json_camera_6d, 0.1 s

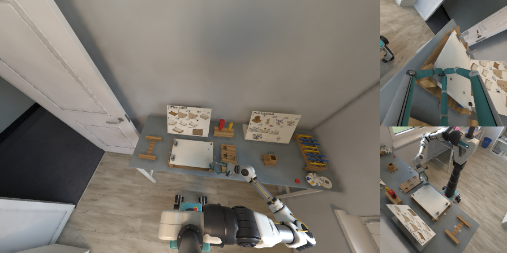R 173 323 1063, -81 2 58, 9 -98 15, 8, tips 0 -10 200, 6 4 197, -11 9 199. Base. Camera 1983, -1 -57 -82
{"arm": {"position": [0.173, 0.323, 1.063], "rotation": [-0.573, -0.177, -0.800, 0.088, -0.984, 0.155], "gripper": 0.008, "thumb": [0.000, -0.010, 0.200], "index": [0.006, 0.004, 0.197], "middle": [-0.011, 0.009, 0.199]}, "base": [0.000, 0.000, 0.000]}

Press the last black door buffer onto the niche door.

{"arm": {"position": [0.175, 0.324, 1.065], "rotation": [-0.575, -0.177, -0.799, 0.088, -0.984, 0.154], "gripper": 0.000, "thumb": [0.000, -0.005, 0.198], "index": [0.006, 0.004, 0.197], "middle": [-0.007, 0.002, 0.197]}, "base": [0.000, 0.000, 0.000]}
